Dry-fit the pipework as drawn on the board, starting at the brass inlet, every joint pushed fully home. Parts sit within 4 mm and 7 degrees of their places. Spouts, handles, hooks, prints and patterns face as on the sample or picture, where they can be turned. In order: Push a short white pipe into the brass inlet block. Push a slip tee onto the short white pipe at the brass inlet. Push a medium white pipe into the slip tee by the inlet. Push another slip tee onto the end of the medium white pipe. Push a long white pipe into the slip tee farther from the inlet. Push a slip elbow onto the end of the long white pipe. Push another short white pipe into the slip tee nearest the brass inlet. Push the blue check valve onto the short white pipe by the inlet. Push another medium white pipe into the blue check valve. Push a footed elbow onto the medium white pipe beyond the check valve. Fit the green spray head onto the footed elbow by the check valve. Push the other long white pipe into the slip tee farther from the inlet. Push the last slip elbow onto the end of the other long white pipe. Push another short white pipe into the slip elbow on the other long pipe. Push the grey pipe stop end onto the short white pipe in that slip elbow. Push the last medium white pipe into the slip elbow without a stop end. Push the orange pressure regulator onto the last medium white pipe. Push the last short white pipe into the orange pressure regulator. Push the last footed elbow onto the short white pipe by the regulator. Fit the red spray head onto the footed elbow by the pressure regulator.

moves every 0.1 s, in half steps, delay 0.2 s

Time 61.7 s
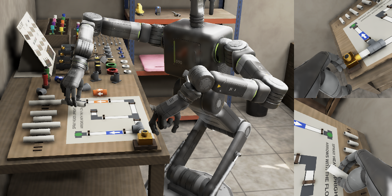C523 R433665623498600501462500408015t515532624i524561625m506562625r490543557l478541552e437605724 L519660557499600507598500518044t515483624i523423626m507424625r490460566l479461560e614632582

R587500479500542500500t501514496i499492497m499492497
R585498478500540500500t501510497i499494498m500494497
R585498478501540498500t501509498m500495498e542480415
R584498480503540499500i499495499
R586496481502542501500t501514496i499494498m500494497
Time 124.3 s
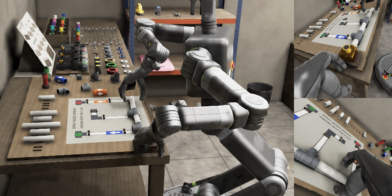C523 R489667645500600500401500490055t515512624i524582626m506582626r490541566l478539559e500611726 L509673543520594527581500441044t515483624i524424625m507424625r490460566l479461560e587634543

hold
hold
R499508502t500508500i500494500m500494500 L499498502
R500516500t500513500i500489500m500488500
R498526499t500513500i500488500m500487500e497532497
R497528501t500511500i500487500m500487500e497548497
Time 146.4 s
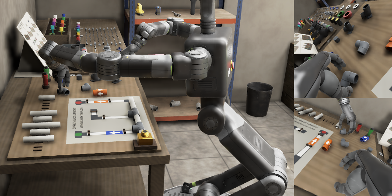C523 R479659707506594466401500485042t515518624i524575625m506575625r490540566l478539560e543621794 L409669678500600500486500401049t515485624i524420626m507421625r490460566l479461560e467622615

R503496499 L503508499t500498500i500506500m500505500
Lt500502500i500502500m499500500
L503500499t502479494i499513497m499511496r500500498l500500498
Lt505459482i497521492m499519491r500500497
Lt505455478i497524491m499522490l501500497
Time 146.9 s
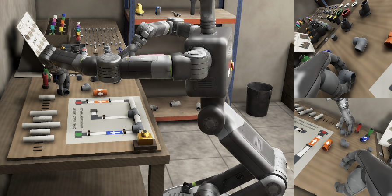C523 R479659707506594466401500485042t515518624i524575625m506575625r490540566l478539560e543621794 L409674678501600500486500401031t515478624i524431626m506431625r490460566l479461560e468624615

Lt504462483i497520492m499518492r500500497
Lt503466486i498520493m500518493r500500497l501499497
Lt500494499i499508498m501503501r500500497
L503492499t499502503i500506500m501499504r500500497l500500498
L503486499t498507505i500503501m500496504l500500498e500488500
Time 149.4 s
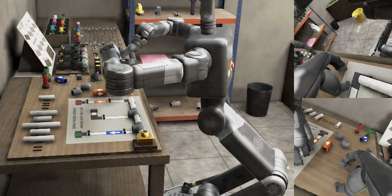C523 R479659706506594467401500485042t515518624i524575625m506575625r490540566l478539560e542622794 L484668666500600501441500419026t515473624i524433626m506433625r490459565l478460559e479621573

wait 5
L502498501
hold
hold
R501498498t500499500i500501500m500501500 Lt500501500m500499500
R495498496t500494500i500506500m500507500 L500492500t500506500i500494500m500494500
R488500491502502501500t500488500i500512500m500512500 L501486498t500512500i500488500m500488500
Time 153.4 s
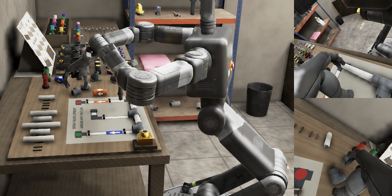C523 R424667677500600500401500517064t515507624i524586625m506587626r490540566l478539560e501616734 L482661640500600500453500412068t515495624i524411626m506411625r490460566l479461560e498619551

R503522503t500503500i500495500
R504516501499500502500t500502500
Rt501507499i499496500m500495499l500500499
Rt502528493i498487498m500486496r500500498l500500498
Rt504543484i498479495m500479492r500500497l501500497
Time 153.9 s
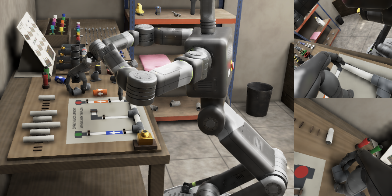C523 R424673677500600500402500517042t515517624i524574625m506574626r490540566l478539560e501620734 L482661640500600500453500412068t515495624i524411626m506411625r490460566l479461560e498619551

R502498501t503535488i499483495m500482493
R502498501500496500500t502528492i499486497m499484495r500500497l501501497
R501496498500490500500t500518496i500490498m498488497r500500497
R500496496500480500500t500512498i501494499m498491498l500500498
R498496493500468500500t499509498i501496499m499493498r500500497l500500498
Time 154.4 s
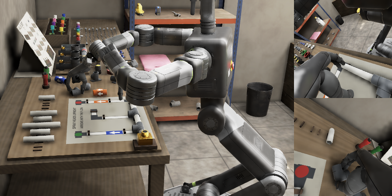C523 R424673677500600500401500516035t516522624i522571625m508572625r490540562l479540556e501620734 L482661640500600500453500412068t515495624i524411626m506411625r490460566l479461560e498619551

R500496489500454500500t499507499i501497500m499494499l500500498
R499496487500444500500t499506499i501499500m499496499r500501497l500501498e504506517
R499498485499438502500t500505499i501500500r500501499e502508511
R499496487499436502500t500504499m499497499
R499496485500436500500t500503499r500501502l500499502
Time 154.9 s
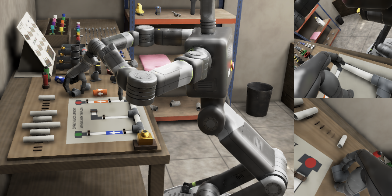C523 R423673674500600500402500478038t515519624i524572625m506573626r490541558l479541553e501621737 L482661640500600500453500412068t515495624i524411626m506411625r490460566l479461560e498619551

R499498485500434500500t500503500m500497499r500500503
R499498485500436500500t500502500i500501500l501499503
R500500487499440502500r500499503e494506464
R502498488499446502500m500498500l500500502e495496457
R501496492501456503500
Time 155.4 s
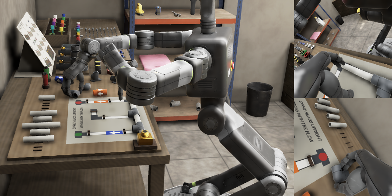C523 R422673669501600500429500429039t515518624i524572625m506572625r490541561l479540555e501626735 L482661640500600500453500412068t515495624i524411626m506411625r490460566l479461560e499619551

R504498495500472500500i500499500r499500501l500500501
R504498500500484500500
R503498503r500500501l501500501
hold
Rt500502500r500500501
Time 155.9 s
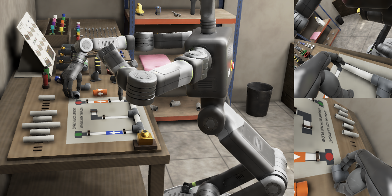C523 R422673668500600500452500412039t515519624i524573625m506572626r490540563l479540557e500626726 L482661640500600500453500412068t515495624i524411626m506411625r490460566l479461560e498618551

hold
Rt500501500
Rm500499500
Rt500499500i500501500m500501500
Ri500502500m500502500
Rt500498500i500503500m500503500
Rt500497500i500503500m500503500
Rt500493500i500507500m500508500l500500501
Rt500495500i500507500m500508500r500500501
Rr500500502
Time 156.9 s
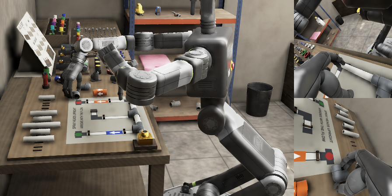C523 R422673668500600500452500412044t515516625i524575625m506575626r490540564l479540558e500626726 L482661640500600500453500412068t515495624i524411626m506411625r490460566l479461560e498618551

Rl500499501
hold
L496498505
R502496501 L488498508
R502490501 L468500518500502500500
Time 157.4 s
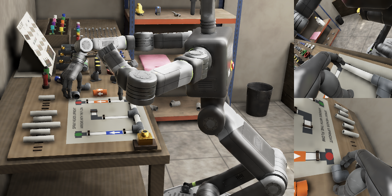C523 R422673668500600500452500412056t515511625i524582625m506583626r490540566l478539559e500626726 L482661640500600500453500412068t515495624i524411626m506411625r490460566l479461560e498618551

R504482501 L447502527500504500500
R507468511500504500500e502474522 L426502539500506500500
R509456527500510500500 L410502546499506502500e440498563
R515456551500522500500 L402502551499506502500e439496573
R524464567500530500500 L398502551499506502500e440498582
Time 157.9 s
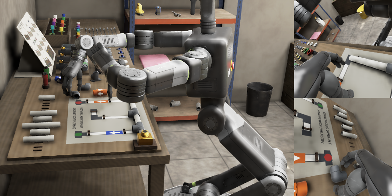C523 R423668669500600500451500413056t515511625i524582625m506583626r490540566l478539559e500624727 L469661647500600500450500413069t515495624i524411626m506411625r490460566l479461560e490619558

R528472581500536500500 L398504551499506502500e443502590
R529476581500536500500e530484592 L396504551499506502500e447504597
R528480581500536500500e531486582 L398504550499506502500e453504604
R525484576498536499500e531486571 L404508545499506502500e459504609
R520484565500530500500e528482555 L419510540501506503500e470502602
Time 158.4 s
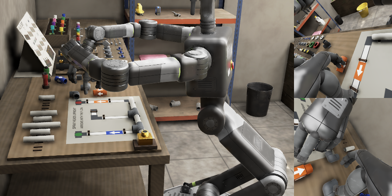C523 R428661687499600500428500430056t515511625i524582625m506583626r490540566l478539559e505616751 L442663660500600500445500416069t515495624i524411626m506411625r490460566l479461560e475619580

R519488552500524500500e523486541 L437512532501504503500
R515490533500516500500 L461512520499502502500
R510494519500508500500 L481510510
R506496507501504498500 L495504502
hold
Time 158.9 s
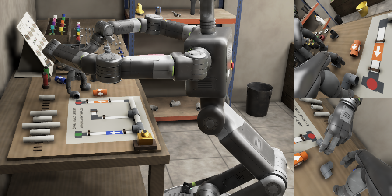C523 R432658701499600500415499448056t515511625i524582625m506583626r490540566l478539559e512613765 L424666668500600500442500418069t515495624i524411626m506411625r490460566l479461560e468620604

R500498500500500500500
L502496501
hold
R504498501 L502498501t500496500i500502500m500503500
R508494501 L502506501t500491500i500507500m500508500
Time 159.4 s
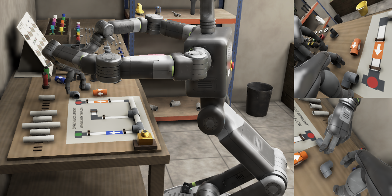C523 R432658701500600500414500449056t515511625i524582625m506583626r490540566l478539559e513613766 L424667668500600500442500418069t515495624i524411626m506411625r490460566l479461560e468620605

R516492502500502500500 L503514499502502501500t500487500i500511500m500512500
R534486506500506500500 L502522501t500488500i500511500m500512500
R552486509500510500500 L502524501t500490500i500512500m500512500
R572486512500514500500 L502520501t500491500i500511500m500505500
R589490514500518500500e542476548 L504512501t500498500i500506500m500505500
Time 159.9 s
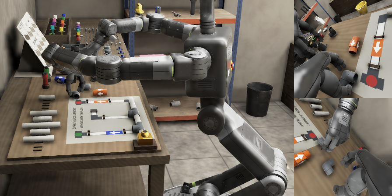C523 R437657702500600500413500451056t515511625i524582625m506583626r490540566l478539559e514612768 L423671668500600500441500419043t515482624i524423626m506424625r490460566l479461560e468622605

R599492515500520500500 L504504501t500497500i500504500m500504500
R601496516501520498500 Lt501492498i499506498m500505498
R603500517499520497500 L503500499t503470490i498516495m500513494r500500498l500500498
R601500514499520497500 Lt506455478i497524491m499521490r500500497
R600500514501520498500e539488532 Lt505459481i497522492m499518492l501500497
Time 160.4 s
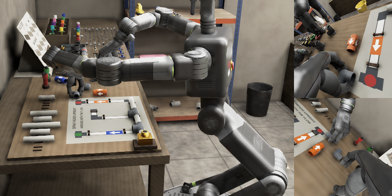C523 R460655706499600500406499466056t515511625i524582625m506583626r490540566l478539559e525607780 L424673668500600500441500419029t515476624i524432625m506432625r490460566l479461560e468624605

R595500514501518498500e537488527 Lt504462484r500500497
R581504513501516498500e530494522 Lt503467487i498519494m500516494r500500497l501499497
R565504509501514498500e522496517 L502496501t502473490i499516495m501512496r500500497
R543506505 L502490501t501480494i499512497m501508498r500500497l500500498
R525506503501504498500 L501482498t501486496i499509498m500506498r500500497l500500498
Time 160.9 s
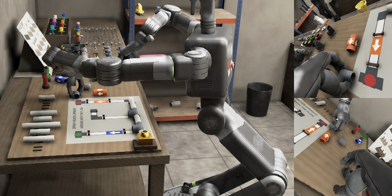C523 R483656709499600500402499482056t515511625i524582625m506583626r490540566l478539559e536605788 L424673668500600500441500419025t515474624i524433625m505433624r490460562l479461555e468624605

L501476498t500491498i499507499m500504499l500500498
L503476499t500494499i499505499m500503500r500499498l500499498
L502482501t500495499m500502500
Lt501493499l500499499
Lt501492498m500503499r499499499l500499499
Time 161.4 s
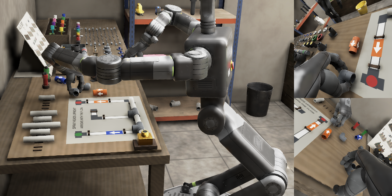C523 R488657710500600500401500485056t515511625i524582625m506583626r490540566l478539559e537605789 L424669668500600500441500419028t514476624i524433625m506432625r491460558l479460552e468622605

Lt502489498i499506499m500504499
Lt502488497m500504498r499499499l500499499
Lt502486497i499508498m500505498r500499499
Lt501487497r500498499
R503500499 L503498497
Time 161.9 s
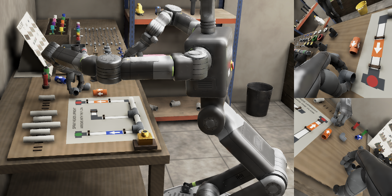C523 R488657710500600500401500485056t515511625i524582625m506583626r490540566l478539559e537605789 L423669668500600500441500419028t515475624i524433626m506432625r490459557l478458551e468622606

Li499507498
hold
hold
L506492500
L513484500t502486496i498508498m500506498
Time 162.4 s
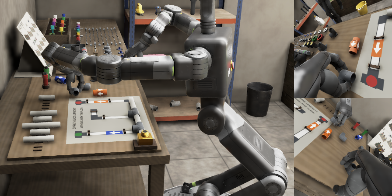C523 R488657710500600500401500485056t515511625i524582625m506583626r490540566l478539559e537605789 L424669668500600500441500419027t515475624i524433625m506432625r490457556l478458551e468622605

L530472499
L552466498t502485496e510482450
L580468498t502483496i499510498m500507498e514482433
L604476496t502481495i499511497m499508497e519490426
L617486496e523498427
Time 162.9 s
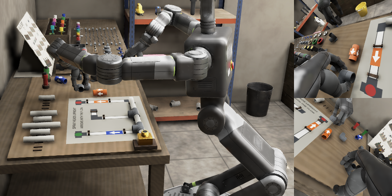C523 R488657710500600500401500485056t515511625i524582625m506583626r490540566l478539559e537605789 L431664668499600500441500419027t515475624i524433625m506433625r490457556l478458551e469620599

L620492498501500498500t501483496m500507498e524498434
R500498500 L623498497t501484496i498509497m500506498e524500443
L623500497t501485496e523500451
L620506498t502486497i499508498m500505499e522502459
L614514498e518504468
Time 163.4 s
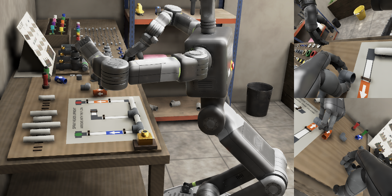C523 R487657710500600500401500485056t515511625i524582625m506583626r490540566l478539559e537605789 L461662667499600500441500419027t515475624i524433625m506433625r490457556l478458551e475618581

L589526497501502498500t502484496i499509498m500506498e512508479
L563536498t501485496
L532530501t501487497i498508498m500505498
L513520500t501488497
L503508499i499507498
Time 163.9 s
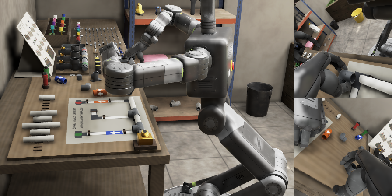C523 R487657710500600500401500485056t515511625i524582625m506583626r490540566l478539559e537605789 L484668666500600500441500420027t515475624i524433625m506433625r490457556l478458551e479619573

hold
L500498500t501487497i499508498
Lt501486496
Lt501485496
hold
Lt501484496i499510498m500507498
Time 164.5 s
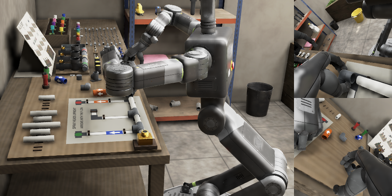C523 R487657710500600500401500485056t515511625i524582625m506583626r490540566l478539559e537605789 L484670666500600500441500419027t515475624i524433625m506433625r490457556l478458551e479621573

Lt502483496
hold
Lt502484496m499506498
Lt501487497i498508498m499505498
Lt501490498i499507498m500503499
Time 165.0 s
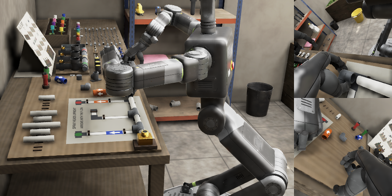C523 R487657710500600500401500485056t515511625i524582625m506583626r490540566l478539559e537605789 L484670667500600500441500419027t515475624i524433626m506433625r490457556l478458551e479621573

L500502500t501492498i499505498
L501508496500498500500t501493498m500502499
L504512495500496500500t501491498m500503499
R503498499 L504510495t501486497i499508498m500505498
L503508497499498502500t502478494i498512497m500509497l500500501
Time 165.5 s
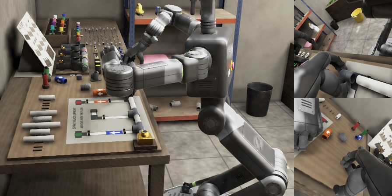C523 R487657710500600500401500485056t515511625i524582625m506583626r490540566l478539559e537605789 L484671666500600500441500419028t515476624i524433625m506432625r490457556l478458551e479621573

Lt503472491i498515496m500512496
L503502497t503474492m499511496
L505500493t502476492i498513496m499510496
L505500491t502480494i498511497m500508497l500500499
L505498491t502484496i499509498m500506499
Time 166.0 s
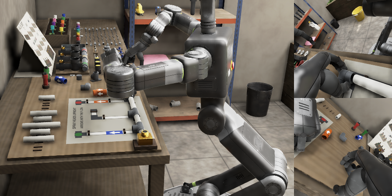C523 R487657710500600500401500485056t515511625i524582625m506583626r490540566l478539559e537605789 L484673665500600500443500418026t515474624i524433625m506433625r490457556l478458551e480622572

L504498489t501487497i499508498m500504499
L504500489t501489498i499507498m500504499
L506500489t501493499i499506499m500503499l501500500
Lt502496499i499506499m500503499
L504500495498500499500
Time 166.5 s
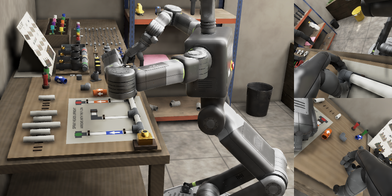C523 R487657710500600500401500485056t515511625i524582625m506583626r490540566l478539559e537605789 L485673664499600500443500418027t514474624i524432626m506431625r490457556l478458551e481622569

L503500499t503497500i500506499r500500501l501500501
L502498501t504495499i499508498m500506498
L502498501t504489497i499510497m500508497
Lm500507498r500500499
Lt503488497i499508498
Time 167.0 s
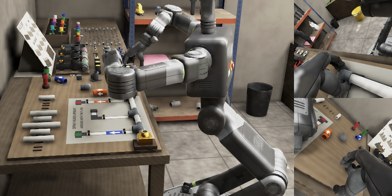C523 R488657710500600500401500485056t515511625i524582625m506583626r490540566l478539559e537605789 L485673664500600500443500418028t514475624i524432626m506431625r490457557l478458551e481622570

Lt503483496i499511497m500508498
Lt502491499i499505499m500504499
L502498501t500501500i499500500m500500499r500500501
Li500499500m500499500
L500498500t500502500i500498500m500498500
R503500497 L500494500t500502500i500498500m500498500
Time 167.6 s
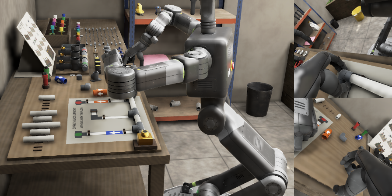C523 R488657710500600500401500485056t515511625i524582625m506583626r490540566l478539559e537605789 L485673664500600500443500418028t514475624i524432626m506432625r490457556l479458551e481622570

R503500491 L502488501t500503500i500497500m500497500
R505504474 L502470501t500508500i500491500m500492500r500502502l500501501
R507506452 L501448498i500492500r500502504l501502505
R512512428 L501430485501494498500t501505500r500500504l500501504e510470485
R515516408 L501424464499486497500m501498500r500500504l500501502e526464465
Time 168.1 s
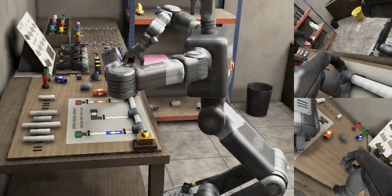C523 R488658707500600500401500485056t515511625i524582625m506583626r490540566l478539559e535605787 L485671664500600499443499418038t514480624i524427626m506427625r490457558l479458552e481621570

R518520396 L502432439497478497500r500499503l500500502
R517522391499500502500e419498391 L503450418498472495500r500500502
R515530408 L505472406496468492500r500500502
R513538432 L504484403496466492500l500500502
R507536464 L505492406496466492500
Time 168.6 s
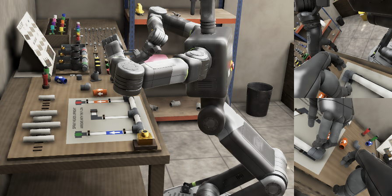C523 R491663684500600500401500485056t515511625i524582625m506583626r490540566l478539559e515604767 L485654652502600499455500411048t515485624i524421626m507422625r490458563l479460557e490615559

R504528489 L507496407496464492500r500501501
R502514501 L509496407496466492500l500501501
L510498405497466490500
L510498404499466491500r500501501
L513498402498464493500
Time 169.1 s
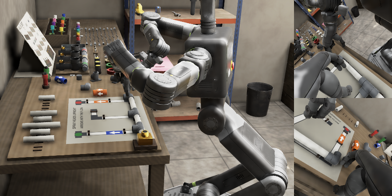C523 R492671674500600500401500485056t515511625i524582625m506583626r490540566l478539559e508609756 L486652627510600499485500401048t515485624i524421626m507422625r490459565l478460559e515618541

L515498403498464493500e608518478
L518498406499464491500
L520498407501466492500
L522498406501466492500
L525498405501466492500
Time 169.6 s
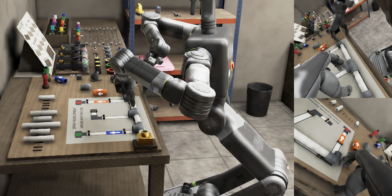C523 R492671674500600500401500485056t515511625i524582625m506583626r490540566l478539559e508609756 L490652601517599503517500401048t515485624i524421626m507422625r490460566l478461559e544622533

L526498407501466492500e584514510
L528498408503464493500
L528498408503464493500
L532500407503466493500
L532500407503466493500
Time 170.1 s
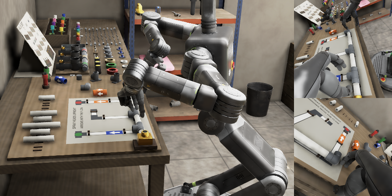C523 R492671674499600500401499485056t515511625i524582625m506583626r490540566l478539559e508609756 L496652577521597512547500412048t515485624i524421626m507422625r490460566l478461559e567625535

L534508410505466493500
L534516410504466495500e544508519
L532536420504470495500e538516518
L526558435503474497500e528522517
L517570455501482496500
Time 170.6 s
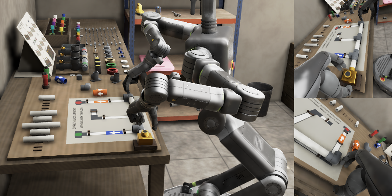C523 R493671674500600500401500485056t515511625i524582625m506583626r490540566l478539559e508609756 L505654553522595523572500431048t515485624i524421626m507422625r490460566l478461559e582626540

L508570479
L501558496
L499536502
L499516504
hold
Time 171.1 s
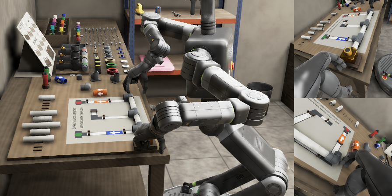C523 R493671674499600500401499485056t515511625i524582625m506583626r490540566l478539559e508610756 L509671542521594528581500441048t515485624i524421626m507422625r490460566l478461559e587631543

hold
hold
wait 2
R497500503 L497498503
R496500505
L497498503
